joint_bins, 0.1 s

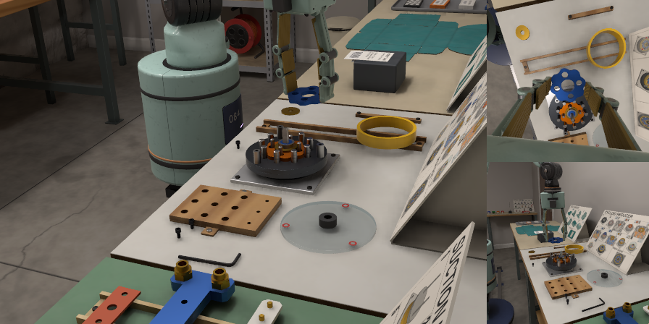R joints 42 21 119 7 40 -118, 502 -391 959, 6 5 -100, 94 -34 3, 82. Torso joints 11. Base. Camera 934 -1604 1413, -39 81 -43, 91 41 -6

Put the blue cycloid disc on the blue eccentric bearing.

132 132 121 125 132 127 105 128 128 128 128
